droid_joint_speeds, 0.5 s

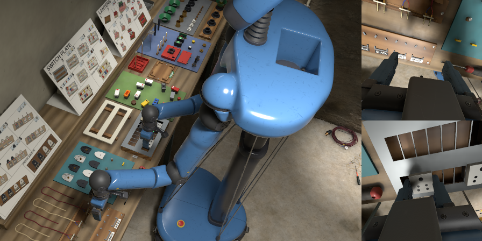R joints -44 4 99 0 -103 48, 354 48 58, 0 0 -100, -7 -100 0, 43. L joints 37 10 104 0 -114 -36, 405 456 128, 0 0 -100, 0 -100 0, 94. Torso joints 762. Base. Camera 84 985 1508, 9 -61 -79, -95 -28 11

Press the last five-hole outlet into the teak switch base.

[0.01, 0.00, -0.05, 0.00, 0.06, -0.01, 0.63, 0.00, 0.01, -0.01, 0.00, 0.00, 0.00, 0.00, -0.001, 0.000, 0.000, 0.000]
